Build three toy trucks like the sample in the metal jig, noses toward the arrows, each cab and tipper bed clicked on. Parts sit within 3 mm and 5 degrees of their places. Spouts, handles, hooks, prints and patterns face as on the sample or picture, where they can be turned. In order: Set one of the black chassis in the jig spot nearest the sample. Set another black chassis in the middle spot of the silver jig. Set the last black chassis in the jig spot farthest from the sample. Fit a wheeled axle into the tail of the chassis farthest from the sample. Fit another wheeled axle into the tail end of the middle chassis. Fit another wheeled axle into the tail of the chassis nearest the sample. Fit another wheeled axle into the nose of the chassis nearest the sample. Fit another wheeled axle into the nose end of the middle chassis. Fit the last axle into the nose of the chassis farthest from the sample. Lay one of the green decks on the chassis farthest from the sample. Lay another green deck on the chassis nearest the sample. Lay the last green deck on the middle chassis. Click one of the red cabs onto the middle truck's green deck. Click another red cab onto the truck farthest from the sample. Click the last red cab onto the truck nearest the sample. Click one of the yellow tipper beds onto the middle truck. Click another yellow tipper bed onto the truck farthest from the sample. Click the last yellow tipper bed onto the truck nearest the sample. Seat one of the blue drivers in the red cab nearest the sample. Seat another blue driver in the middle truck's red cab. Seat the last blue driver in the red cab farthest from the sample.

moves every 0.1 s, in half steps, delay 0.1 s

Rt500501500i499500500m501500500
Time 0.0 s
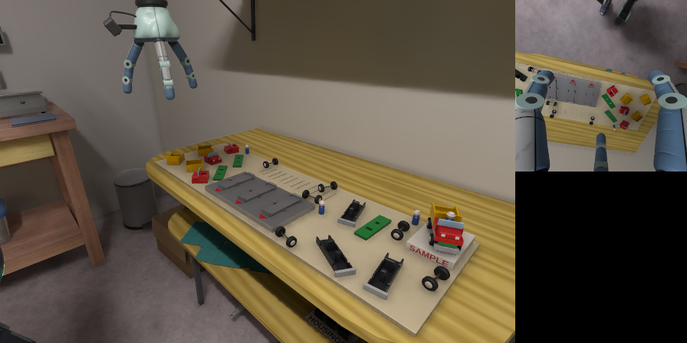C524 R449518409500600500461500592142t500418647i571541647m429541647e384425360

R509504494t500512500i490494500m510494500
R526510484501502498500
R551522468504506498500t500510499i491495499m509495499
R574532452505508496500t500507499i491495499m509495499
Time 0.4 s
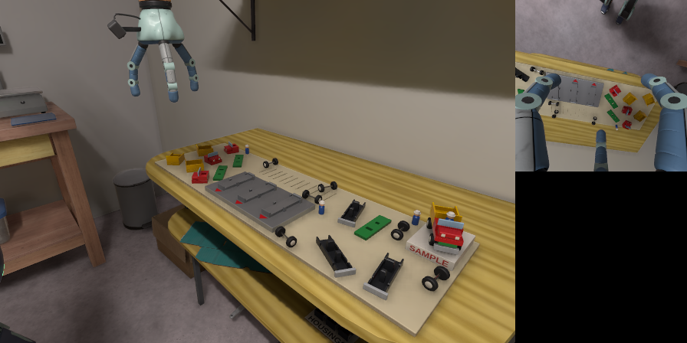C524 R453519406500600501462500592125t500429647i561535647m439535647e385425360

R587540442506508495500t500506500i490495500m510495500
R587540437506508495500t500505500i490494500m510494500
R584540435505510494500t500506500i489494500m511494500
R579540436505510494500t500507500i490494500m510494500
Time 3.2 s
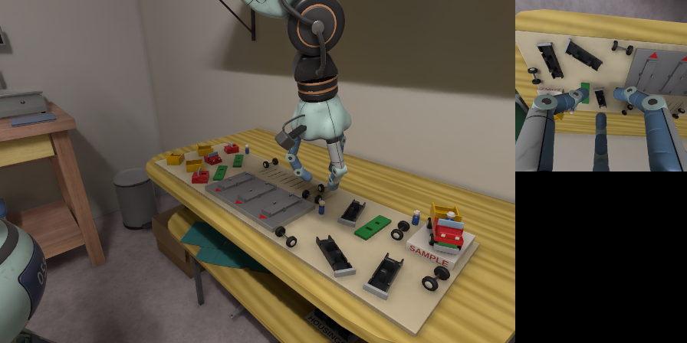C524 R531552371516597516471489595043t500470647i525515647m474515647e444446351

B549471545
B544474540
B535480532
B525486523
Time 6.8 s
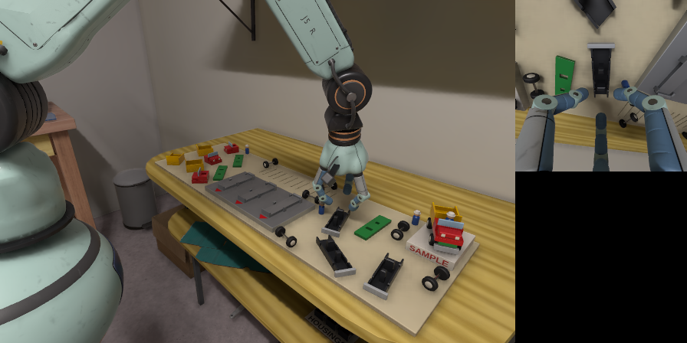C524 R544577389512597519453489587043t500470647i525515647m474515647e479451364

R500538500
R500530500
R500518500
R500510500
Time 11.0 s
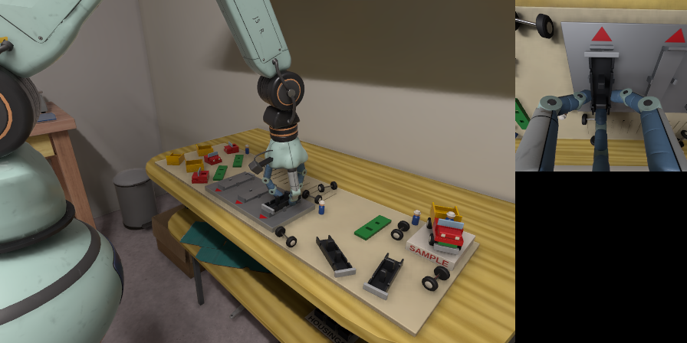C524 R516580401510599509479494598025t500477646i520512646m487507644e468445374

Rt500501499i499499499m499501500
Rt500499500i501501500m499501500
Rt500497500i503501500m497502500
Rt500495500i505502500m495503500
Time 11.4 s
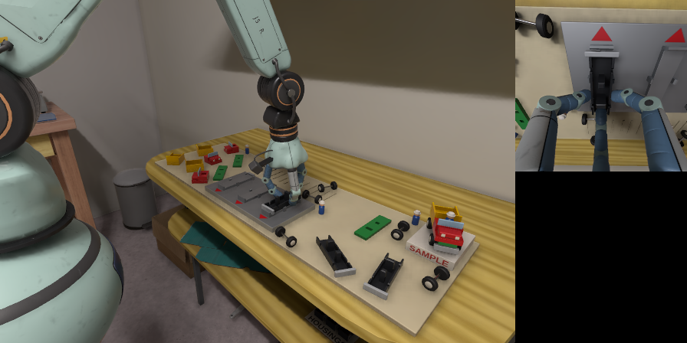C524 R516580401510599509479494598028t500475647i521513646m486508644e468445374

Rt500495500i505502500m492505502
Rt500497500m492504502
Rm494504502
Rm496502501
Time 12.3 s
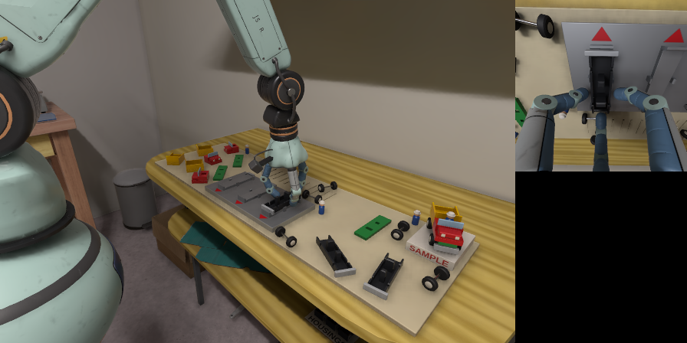C524 R516578401510599509479494598043t500470647i526515646m475514646e467444374

R527424463501498498500
R548448434502494497500
R567482411502494497500
R577498400502494497500
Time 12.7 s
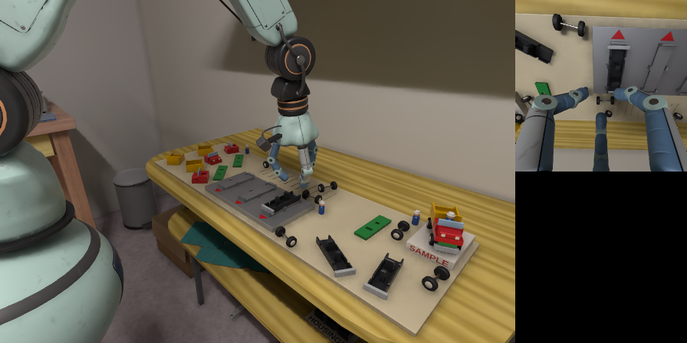C524 R522565393511599510477493597043t500470647i526515646m475514646e462437366

R576500399502494497500
R573502400502494497500
R573508400504494495500
R574516401504494495500
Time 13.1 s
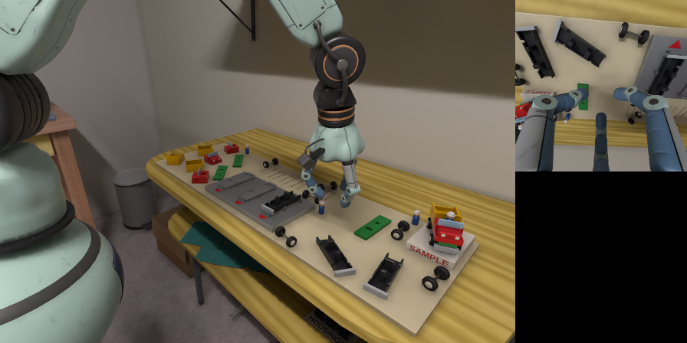C524 R538564371512598513473491596043t500470647i526515646m475514646e470440356

R571526406502494497500
R557536425502494497500
R539542447
R520534472
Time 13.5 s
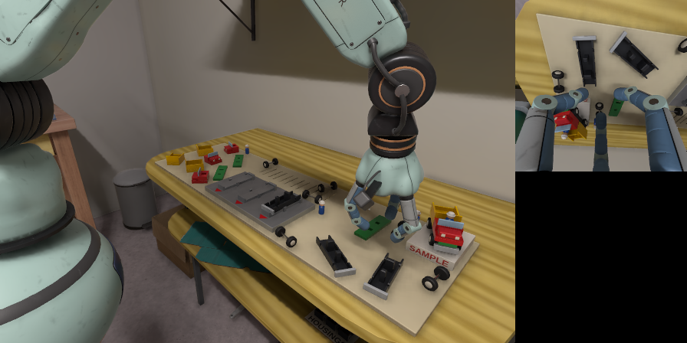C524 R553570352514598517468488594043t500470647i526515646m475514646e481449346

R506522492
R500510500
hold
hold
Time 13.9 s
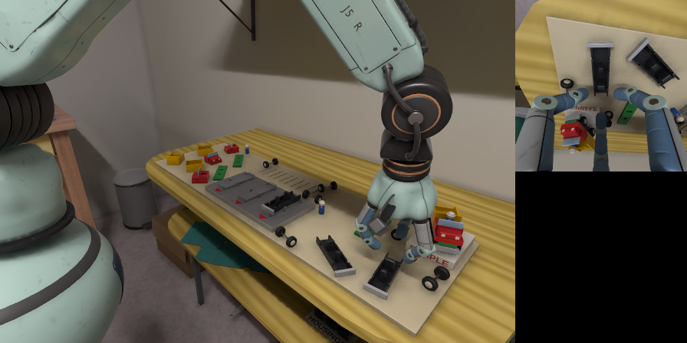C524 R555575348514597517468488594043t500470647i526515646m475514646e485453344

R500514500500498500500
R500530500
R500540500
R500540500
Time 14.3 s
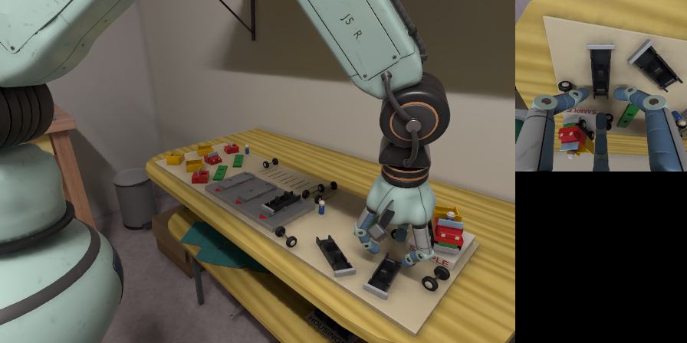C524 R555578348514597517467488594043t500470647i526515646m475514646e486455344

R500530500
R500518500
hold
hold
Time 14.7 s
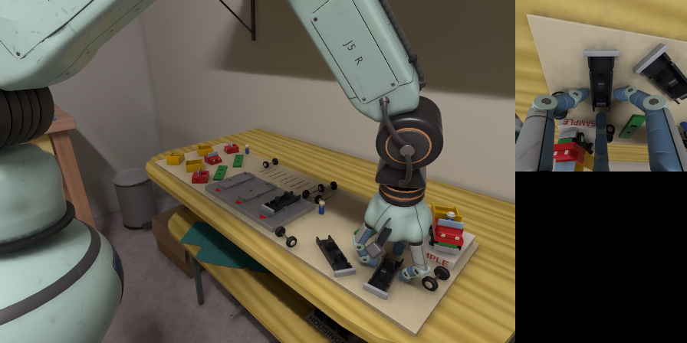C524 R556585348514597517467488594043t500470647i526515646m475514646e489459344

hold
Rt500511500i490494500m509495500
Rt500503499i497498499m503498499
Rt500507498i491495497m509495497
Rt500510496i487492494m512493494
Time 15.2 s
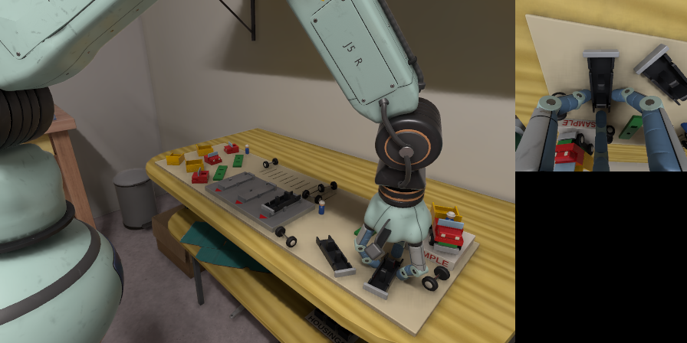C524 R556585348514597517467489594032t500476647i521513647m479512646e489459344

Rt500511496m512493495
Ri491492496
R498490503t500510497i493489496
R493470510m501499500
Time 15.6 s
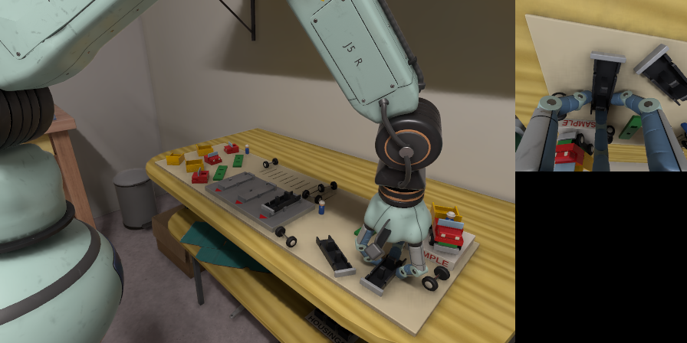C524 R556585348514597517467489594020t500478645i516514645m491505641e489459344

R477452528i494488496
R456442557500502500500
R438448579499506502500
R430460590498506503500t500509496i493487495
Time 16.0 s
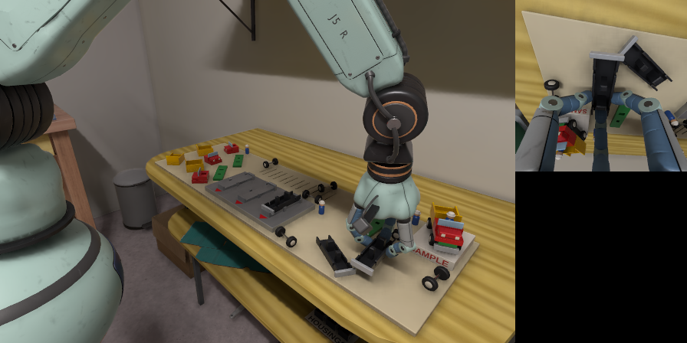C524 R550576354515597517467489594019t500478646i517514645m492504641e483451347

R426474595498506503500
R425484596499506502500
R424490598499504502500
R423494600500504503500
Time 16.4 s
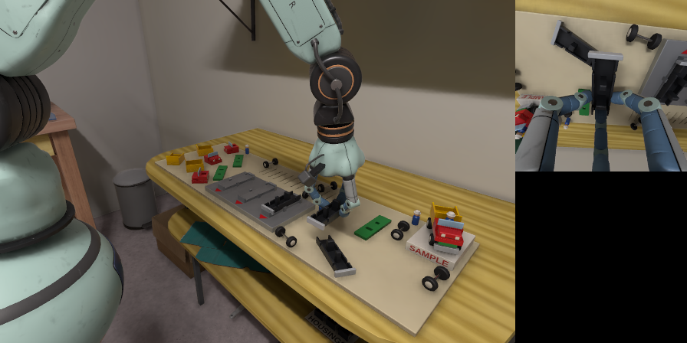C524 R535569375515598514472490596019t500478646i518513645m492504641e471441358

R423498600499506504500
R424500598498506503500i493486495
R424502598499506502500
R424508598500506503500
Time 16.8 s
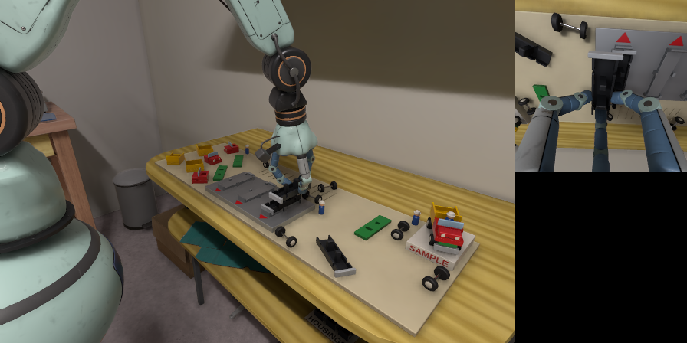C524 R518569396514598512476492597019t500478646i518513646m492504641e462438368

R433518585500506503500
R446530567500504503500
R467532543
R486526519
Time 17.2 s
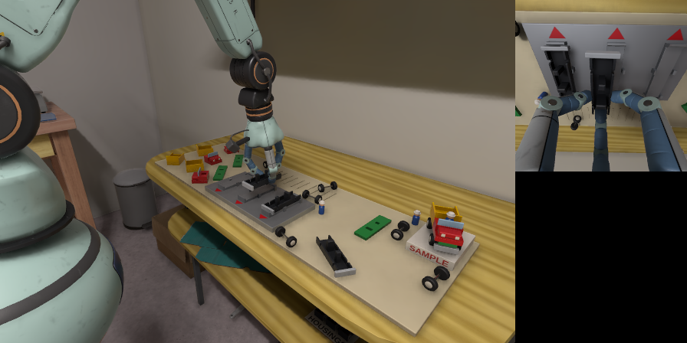C524 R504573415513599511480492598020t500478646i519512646m492504641e457439378

R496514505
hold
hold
hold
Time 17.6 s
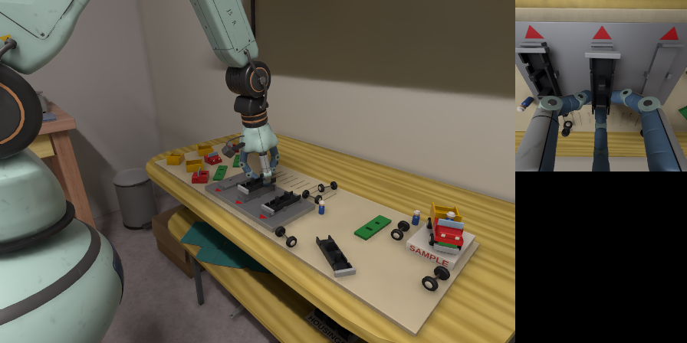C524 R502576417513599511480492598020t500478646i519512646m492504641e458441380

R500504500499498502500
R500506500497496500500
R500514500
R500518500
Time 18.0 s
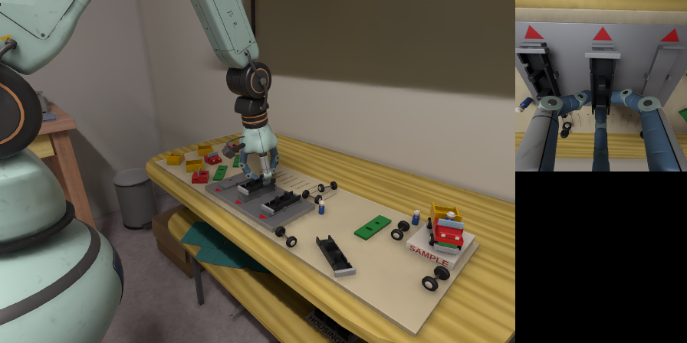C524 R502577417512599510479492597020t500478646i519512646m492504641e459442381

R500516500
R500508500i493487495
hold
R500500500
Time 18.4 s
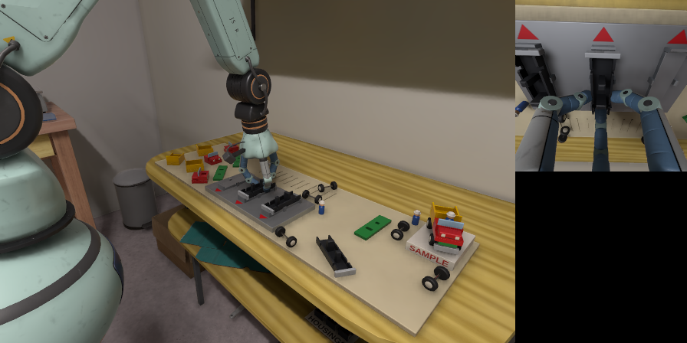C524 R502580417512599510478493597020t500478646i519512646m492504641e460443382

hold
hold
Rt500505498i496494498
Rt500499500i499500500
Rt500498500i502501500m498501500
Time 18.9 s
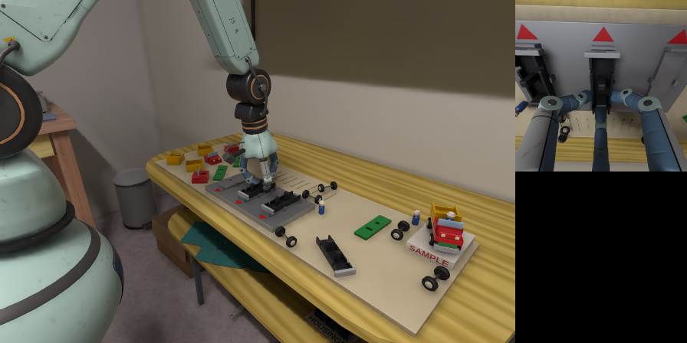C524 R502580417512599510478493597021t500477646i520512646m492504641e460443382

Rt500496500i504502500m496502501
Rt500494500i506502500m490506503
Rt500494500i506502500m488507504
Rt500497500i503501500m488507504
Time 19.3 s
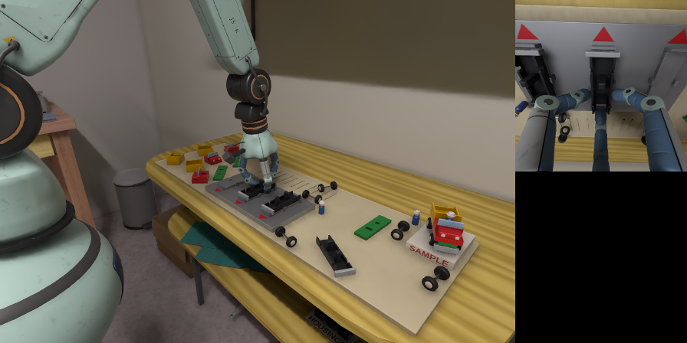C524 R502580417512599510478493597032t500472646i524514647m486508643e460443382

Rm491505503
hold
Rm497502501
hold
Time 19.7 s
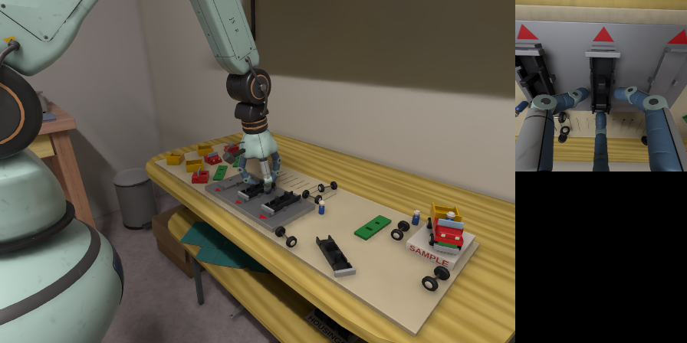C524 R502580417512599510478493597043t500470646i526515647m475514646e460443382

hold
R500480500
R502456497500502500500
R509432481499510504500
R520422462500520507500
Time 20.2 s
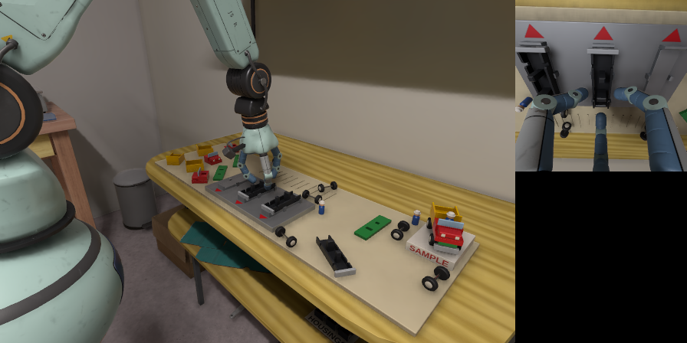C524 R502575417512599510479493597043t500470646i526515647m475514646e458441380

R536446440500534510500
R548480421499544514500
R552498412503548517500
R550502410504548515500
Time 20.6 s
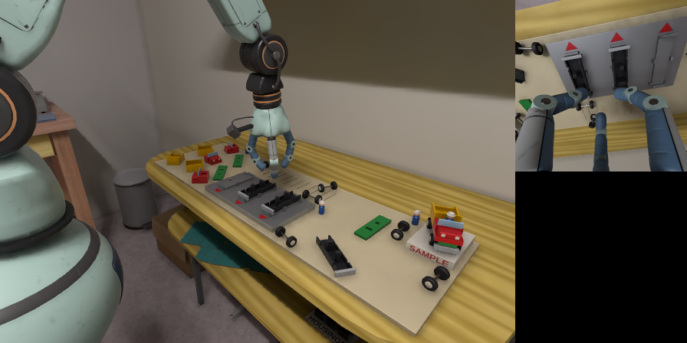C524 R509564405507599508503492600043t500470646i526515647m475514646e457435371

R551502409504550515500
R550500410507550515500
R550500410508548513500
R549502409508548513500
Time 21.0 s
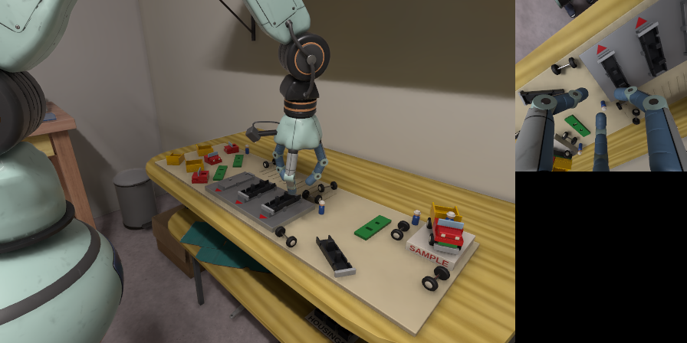C524 R519564385499599512540490591043t500470646i526515647m475514646e464437362

R549508409509548511500
R546520417509544509500
R532538442505532506500
R517552470503518502500
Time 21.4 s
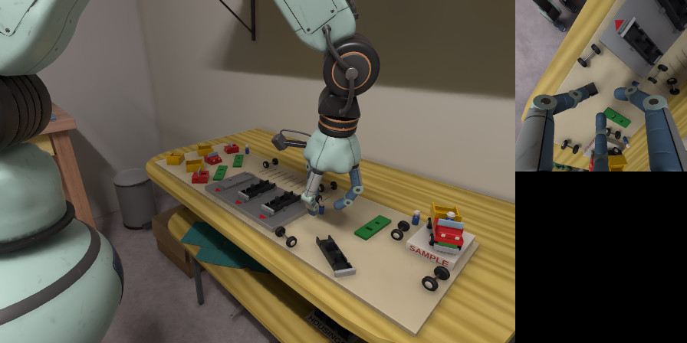C524 R530566366496598520570489571043t500470646i526515647m475514646e473442352

R507542490
R502524497500502500500
hold
R498502499
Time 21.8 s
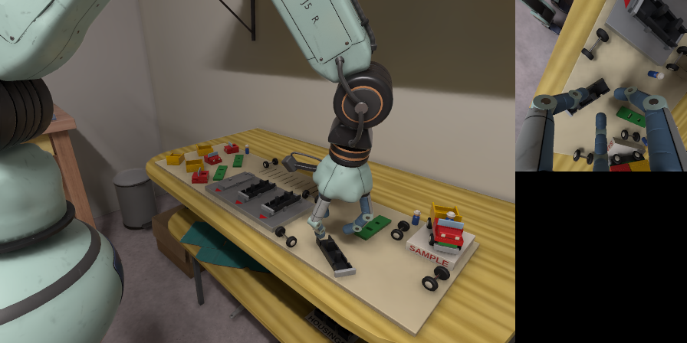C524 R532575362496597522576489564043t500470646i526515647m475514646e479447350

hold
hold
R500516500
R500532500
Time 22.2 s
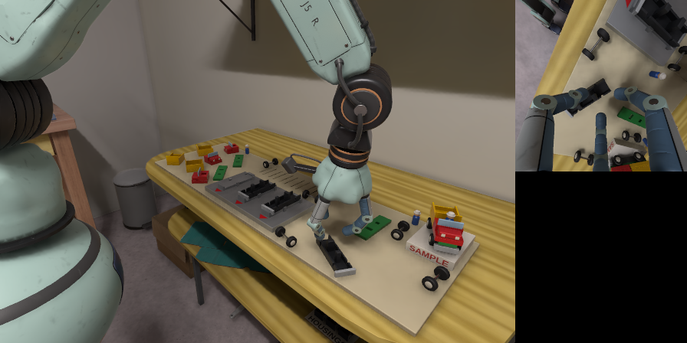C524 R532575362496597522576489564043t500470646i526515647m475514646e479447350

R499540502
R499538502
R498530499
R500518500
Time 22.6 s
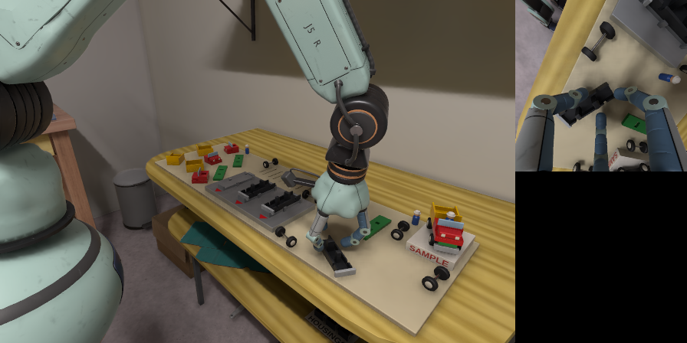C524 R532583362496597522576489564043t500470646i526515647m475514646e483451350

R500508500
hold
hold
Rt500511500i490494500m509495500
Rt500502500i496498499m504498499
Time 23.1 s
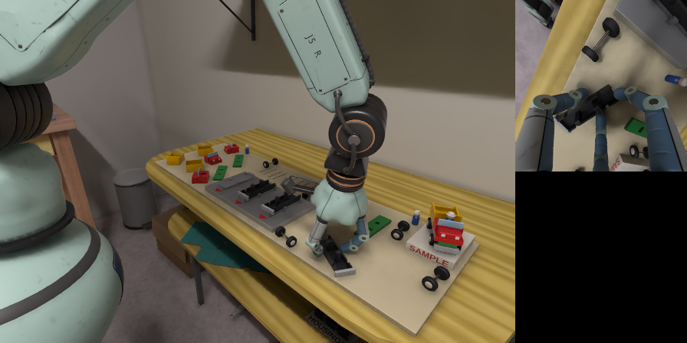C524 R532585362496597522576489564043t500470646i526515647m475514646e484453350

Rt500507498i491495497m509495497
Rt500509496i488493494m513492494
Rt500511496i488493495
hold
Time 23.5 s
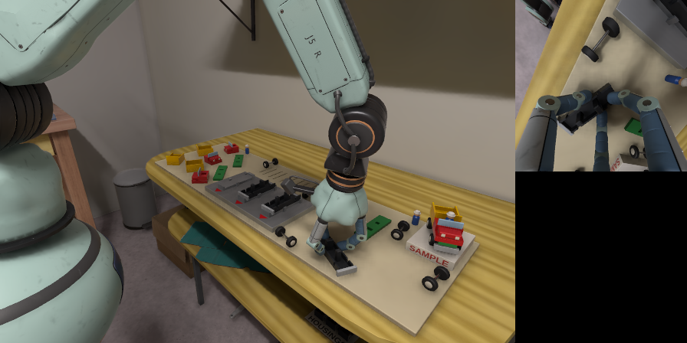C524 R532585362496597522576489564024t500476645i514508643m483513645e484453350

R498488503500502500500t500510497m507489496
R493468510500504500500m506488496
R480450530500512500500m506487496
R464442560498526499500
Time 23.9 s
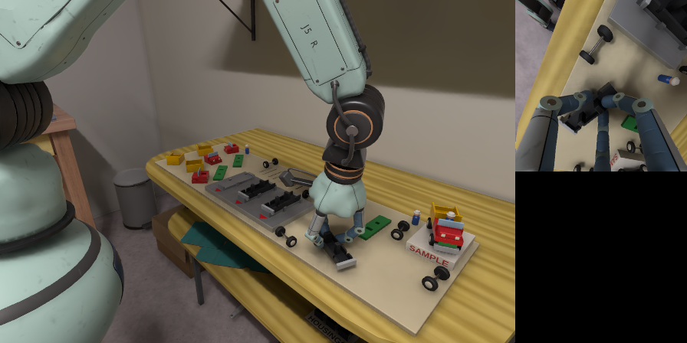C524 R530580364496597522577489562019t500477646i508505641m484513645e482450351

R449448584497536500500
R439460594499538502500
R438474599499540502500
R438484599499542502500t500510496m507487495
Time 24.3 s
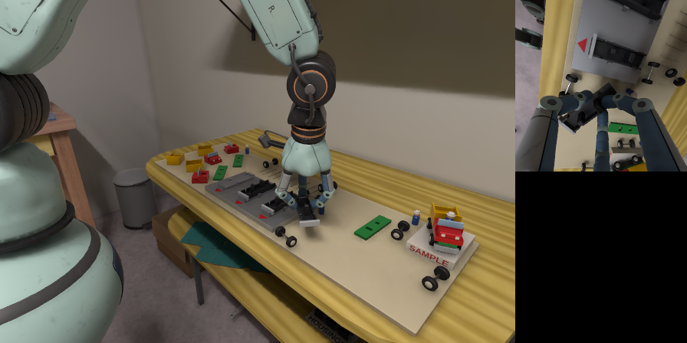C524 R519570382502598521591490541020t500477646i508505641m483513646e469440358

R437490600499544502500
R437494600500544500500
R438498599499542502500m507486495
R437500600499544502500
